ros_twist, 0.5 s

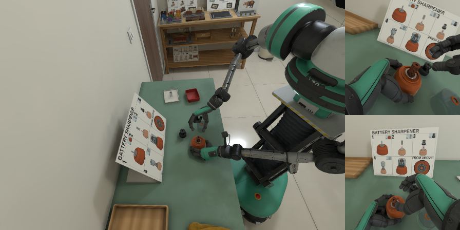R 415 -211 133, 36 51 -78, 82 -57 1, 40, tips 15 19 124, 24 74 125, 7 74 125, -10 40 66, -21 39 59. L 428 -174 22, 8 -82 -57, -100 -9 0, 79, tips 16 2 124, 24 -91 126, 6 -93 126, -10 -43 56, -22 -41 51. Base. Camera 666 231 860, -17 -63 -76, -92 37 -10

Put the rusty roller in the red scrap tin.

right_twist: {linear: {x: 0.019, y: 0.044, z: -0.076}, angular: {x: 0.03, y: -0.02, z: -0.06}}
right_gripper: {position: 0.039}
right_thumb: {thumb_x: 0.001, thumb_y: 0.003, thumb_z: 0.000}
right_index: {index_x: 0.000, index_y: 0.000, index_z: 0.000}
right_middle: {middle_x: 0.000, middle_y: -0.003, middle_z: 0.000}
right_ring: {ring_x: 0.000, ring_y: 0.000, ring_z: 0.000}
right_little: {little_x: 0.000, little_y: 0.000, little_z: 0.000}
left_twist: {linear: {x: 0.000, y: 0.000, z: 0.000}, angular: {x: 0.00, y: 0.00, z: 0.00}}
left_gripper: {position: 0.065}
left_thumb: {thumb_x: 0.000, thumb_y: 0.000, thumb_z: 0.000}
left_index: {index_x: 0.000, index_y: 0.000, index_z: 0.000}
left_middle: {middle_x: 0.000, middle_y: 0.000, middle_z: 0.000}
left_ring: {ring_x: 0.000, ring_y: 0.000, ring_z: 0.000}
left_little: {little_x: 0.000, little_y: 0.000, little_z: 0.000}
cmd_vel: {linear: {x: 0.000, y: 0.000}, angular: {z: 0.000}}
